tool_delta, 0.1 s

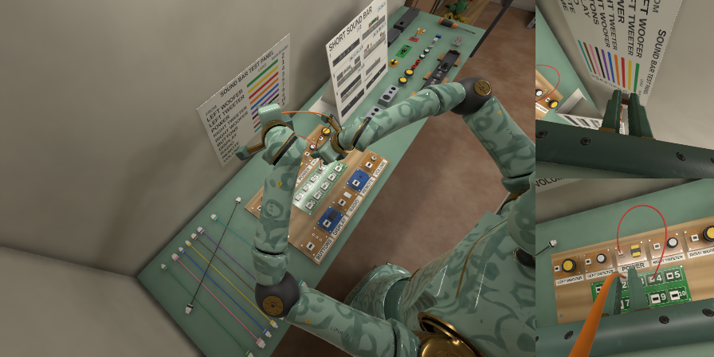R 119 670 463, -42 85 33, 63 1 78, 11. L -36 473 455, -22 43 88, -17 -90 40, 11. Base. Camera 869, -6 87 49, 100 6 0

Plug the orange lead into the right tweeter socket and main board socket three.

R495531502499499500489 L495460508507514456489 B500500500
